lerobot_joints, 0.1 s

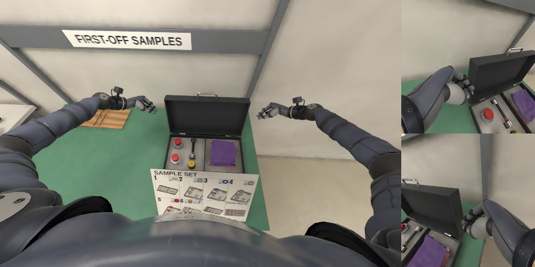R joints 55 48 -73 59 132 -42 -15, 625 -266 1068, -16 70 -70, 99 14 -8, 0, tips 15 41 124, 24 50 125, 6 49 125, -10 41 60, -22 41 55. L joints 48 61 -65 75 125 -39 -5, 581 303 1097, -11 -71 -70, -99 7 9, 0, tips 16 -44 123, 24 -53 125, 5 -49 125, -10 -41 61, -22 -41 55. Torso joints 941. Base. Head 6 57. Camera 118 7 1638, 54 5 -84, 10 -100 0
{"right_j1.pos": 55.1, "right_j2.pos": 48.3, "right_j3.pos": -73.2, "right_j4.pos": 59.1, "right_j5.pos": 131.6, "right_j6.pos": -41.8, "right_j7.pos": -15.1, "right_grip.pos": 0, "right_thumb_x.pos": 15.0, "right_thumb_y.pos": 41.2, "right_thumb_z.pos": 123.5, "right_index_x.pos": 23.6, "right_index_y.pos": 50.0, "right_index_z.pos": 125.2, "right_middle_x.pos": 5.8, "right_middle_y.pos": 49.4, "right_middle_z.pos": 125.1, "right_ring_x.pos": -10.4, "right_ring_y.pos": 41.0, "right_ring_z.pos": 60.1, "right_little_x.pos": -21.6, "right_little_y.pos": 40.6, "right_little_z.pos": 54.8, "left_j1.pos": 48.0, "left_j2.pos": 60.6, "left_j3.pos": -65.4, "left_j4.pos": 75.1, "left_j5.pos": 125.1, "left_j6.pos": -38.7, "left_j7.pos": -5.2, "left_grip.pos": 0, "left_thumb_x.pos": 15.9, "left_thumb_y.pos": -43.7, "left_thumb_z.pos": 122.8, "left_index_x.pos": 23.6, "left_index_y.pos": -52.9, "left_index_z.pos": 125.2, "left_middle_x.pos": 5.0, "left_middle_y.pos": -49.0, "left_middle_z.pos": 124.6, "left_ring_x.pos": -10.4, "left_ring_y.pos": -41.1, "left_ring_z.pos": 60.7, "left_little_x.pos": -21.8, "left_little_y.pos": -40.6, "left_little_z.pos": 54.7, "t1.pos": 940.6, "forward.pos": 0.0, "left.pos": 0.0, "turn_left.pos": 0.0, "pan.pos": 5.7, "tilt.pos": 57.2}

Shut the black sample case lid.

{"right_j1.pos": 57.6, "right_j2.pos": 43.8, "right_j3.pos": -73.9, "right_j4.pos": 53.1, "right_j5.pos": 130.4, "right_j6.pos": -42.3, "right_j7.pos": -10.5, "right_grip.pos": 0, "right_thumb_x.pos": 15.2, "right_thumb_y.pos": 43.8, "right_thumb_z.pos": 123.5, "right_index_x.pos": 23.7, "right_index_y.pos": 48.9, "right_index_z.pos": 125.1, "right_middle_x.pos": 6.0, "right_middle_y.pos": 47.9, "right_middle_z.pos": 124.4, "right_ring_x.pos": -10.6, "right_ring_y.pos": 41.1, "right_ring_z.pos": 59.9, "right_little_x.pos": -21.2, "right_little_y.pos": 40.5, "right_little_z.pos": 55.1, "left_j1.pos": 50.1, "left_j2.pos": 54.1, "left_j3.pos": -65.0, "left_j4.pos": 65.1, "left_j5.pos": 124.2, "left_j6.pos": -40.0, "left_j7.pos": -3.6, "left_grip.pos": 0, "left_thumb_x.pos": 15.2, "left_thumb_y.pos": -44.2, "left_thumb_z.pos": 123.0, "left_index_x.pos": 23.5, "left_index_y.pos": -51.7, "left_index_z.pos": 124.7, "left_middle_x.pos": 4.8, "left_middle_y.pos": -49.7, "left_middle_z.pos": 124.3, "left_ring_x.pos": -10.5, "left_ring_y.pos": -41.2, "left_ring_z.pos": 60.9, "left_little_x.pos": -21.1, "left_little_y.pos": -40.8, "left_little_z.pos": 53.8, "t1.pos": 940.7, "forward.pos": 0.1, "left.pos": 0.0, "turn_left.pos": 0.0, "pan.pos": 5.9, "tilt.pos": 57.2}
